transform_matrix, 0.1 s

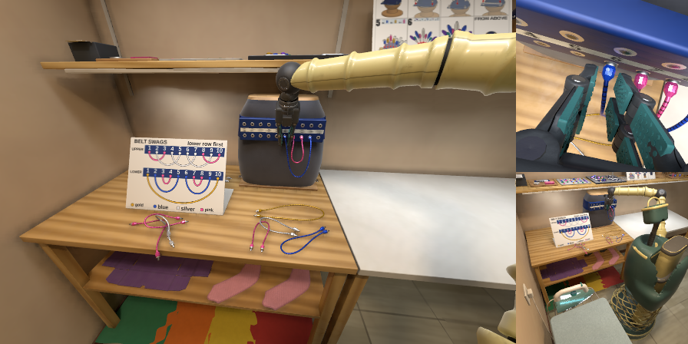R 803 -229 1074, 37 -11 -92, -28 -96 0, 22. Head -9 28. Camera 140 -15 1290, 87 -14 -47, -16 -99 0
matrix: 0.884 -0.278 0.375 0.803 -0.257 -0.960 -0.106 -0.229 0.390 -0.002 -0.921 1.074; gripper: 0.022
head: -0.157 0.489

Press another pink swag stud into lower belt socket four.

matrix: 0.875 -0.262 0.407 0.792 -0.236 -0.965 -0.112 -0.225 0.422 0.002 -0.907 1.088
